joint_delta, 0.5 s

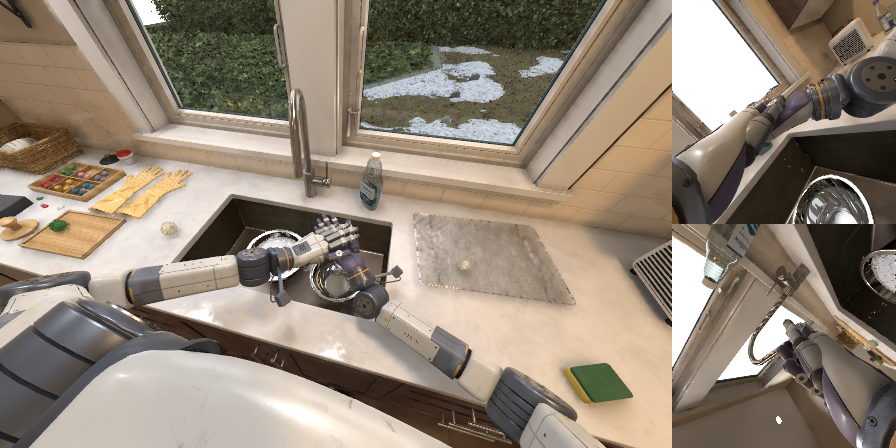R joints 34 9 -79 83 -113 -38 -35, 499 167 1126, 30 37 88, 56 68 -47, 29, tips 56 104 74, 27 143 97, 4 153 102, -18 145 98, -39 120 89. L joints -1 64 -37 124 -14 -10 63, 449 169 1005, 46 -37 -81, -63 51 -59, 29, tips 56 -104 75, 27 -144 97, 4 -152 103, -20 -145 98, -39 -121 88. Torso joints 839. Base. Head 22 48. Camera 123 29 1549, 62 25 -74, 38 -93 0

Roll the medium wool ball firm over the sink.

R501498501500500499501499t500500500i500500500m500500499r500500500l500503496 L408528600485513563499501t500500500i500501500m500499500r503499498l499498497 B500500500
